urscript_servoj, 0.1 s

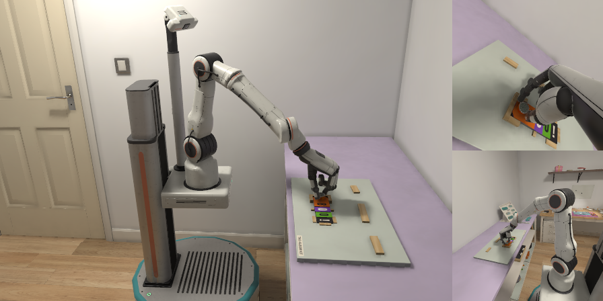R joints 35 5 118 31 36 -73, 552 -237 58, 0 0 -100, 100 -3 0, 1, tips 2 51 177, 41 83 178, 10 63 97, -14 59 86, -30 58 78. Torso joints 352. Base. Camera 324 -1571 770, -9 92 -37, 100 8 -3
servoj([0.6166, 0.0916, 2.0588, 0.5483, 0.6199, -1.2769])
rq_move(254)
set_thumb([0.002, 0.051, 0.177])
set_index([0.041, 0.083, 0.178])
set_middle([0.010, 0.063, 0.097])
set_ring([-0.014, 0.059, 0.086])
set_little([-0.030, 0.058, 0.078])
set_torso([0.352])
set_base([0.000, 0.000, 0.0000])

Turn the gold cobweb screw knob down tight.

rq_move(255)
set_thumb([0.008, 0.055, 0.177])
set_index([0.037, 0.077, 0.177])
set_middle([0.010, 0.063, 0.098])
